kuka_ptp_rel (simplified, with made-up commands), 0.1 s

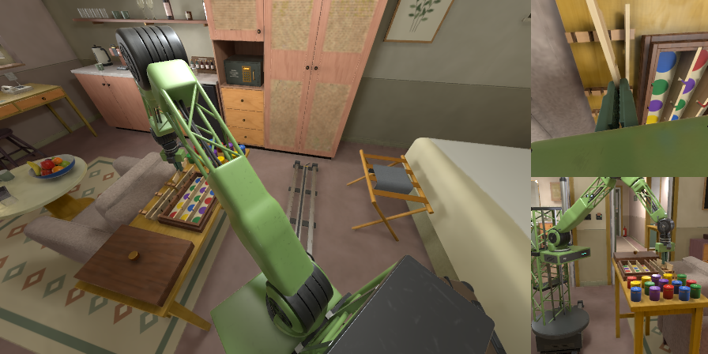R joints -7 46 98 0 36 45, 894 101 75, 1 0 -100, -61 -79 0, 5. Torso joints 609. Base. Camera 7 147 754, 58 -42 -70, -59 -81 0

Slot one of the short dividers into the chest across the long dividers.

PTP_REL {A1 0.28, A2 -0.40, A3 1.13, A4 0.07, A5 -0.76, A6 -4.70}
GRIP(0.0)
